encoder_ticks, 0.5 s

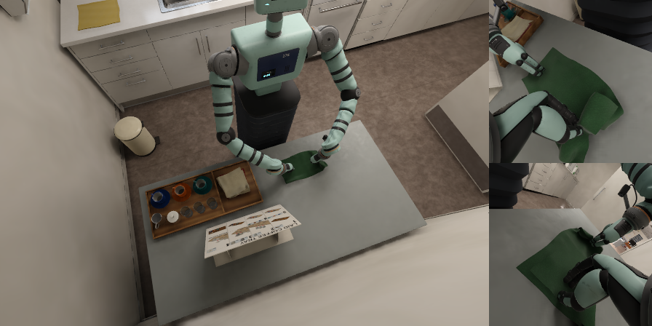R joints 41 22 -69 65 99 -48 -48, 399 -19 852, 0 1 -100, 0 100 1, 15, tips 13 26 103, 18 54 105, 3 55 105. L joints 37 32 -58 78 80 -82 -22, 407 175 876, 0 47 -88, 0 88 47, 0, tips 13 -29 105, 18 -41 105, 7 -41 106. Torso joints 441. Base. Camera 772 -377 2066, -38 11 -92, 32 95 -2
2518,2300,1267,2782,3171,1499,1503,15,13,26,103,18,54,105,3,55,105,2467,2417,1393,2934,2959,1111,1798,0,13,-29,105,18,-41,105,7,-41,106,441,0,0,2048

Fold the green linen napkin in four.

2515,2304,1269,2782,3175,1497,1498,18,13,24,104,18,54,105,3,55,105,2468,2408,1392,2922,2954,1117,1793,0,16,-57,92,15,-22,95,4,-31,100,441,0,0,2048
